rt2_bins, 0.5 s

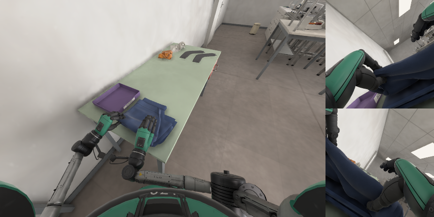R 407 80 894, 81 -20 -55, 53 -15 84, 96, tips 16 -7 123, 21 106 124, 4 106 126, -13 107 121, -28 103 103. L 463 223 903, 72 -52 -46, -38 26 -89, 4, tips 16 -33 125, 21 -51 126, 6 -52 126, -13 -49 122, -28 -49 109. Base. Head 0 46. Camera 99 0 1389, 66 0 -75, 0 -100 0

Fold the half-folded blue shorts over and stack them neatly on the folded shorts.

0 125 128 126 128 128 128 50 128 136 130 128 118 129 128 120 128 128 121 128 128 124 130 128 128 128 128 128 128 255 128 128 128 128 128 128 128 128 128 128 128 128 128 128 128 128 128 128 128 128
